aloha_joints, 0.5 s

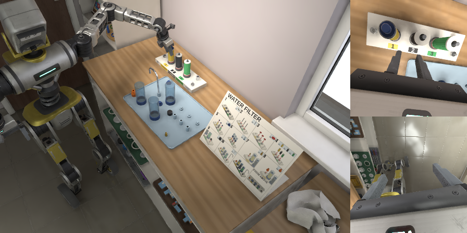R joints -12 112 32 132 -61 89 -129, 288 -283 299, 0 0 -100, 0 -100 0, 110. L joints 79 121 -90 95 -99 69 54, 176 696 167, 7 30 -95, 97 -23 0, 35. Torso joints 454. Base. Camera 1129 -305 1111, -45 50 -74, 74 67 0
[1.372, 2.111, -1.567, 1.650, -1.736, 1.204, 0.942, 0.32, -0.205, 1.953, 0.563, 2.310, -1.071, 1.555, -2.258, 1.00, 0.454, 0.000, 0.000, 0.000]

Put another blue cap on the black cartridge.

[1.313, 1.950, -1.686, 1.767, -1.768, 1.123, 1.237, 0.32, -0.207, 1.951, 0.561, 2.312, -1.073, 1.554, -2.257, 1.00, 0.454, 0.000, 0.000, 0.000]
